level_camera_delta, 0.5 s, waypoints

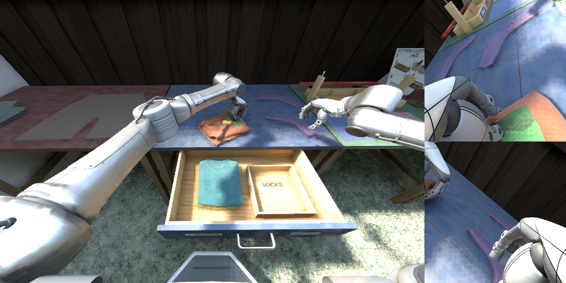R 420 384 503, -4 98 21, -16 -21 96, 44, tips 14 21 134, 24 80 135, 6 81 135, -11 81 131. L 133 468 632, -9 99 -5, -87 -11 -48, 0, tips 19 -50 131, 27 -61 136, 7 -60 134, -11 -54 132. Base. Head 0 45. Camera 1302, 0 71 70, 100 0 0

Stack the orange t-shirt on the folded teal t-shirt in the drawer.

R500500500500500500499t500500500 L532499411500568496500t503471483i493524488m499511495r500500500 B500500500 E499500
